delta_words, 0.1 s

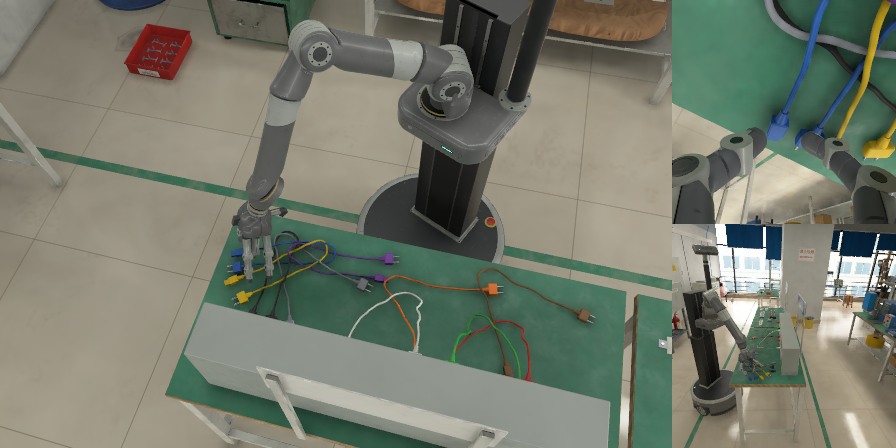R -355 1635 855, -34 93 -15, 38 -1 -92, 33, tips 0 -29 176, 30 125 157, 0 27 178, -30 122 159. Base. Camera 2471, -4 87 49, 100 5 0

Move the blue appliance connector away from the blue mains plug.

R left 2 down 3 ccw 1 tipleft 1 open 1t500500500i500500500m500499499r500504496 B500500500
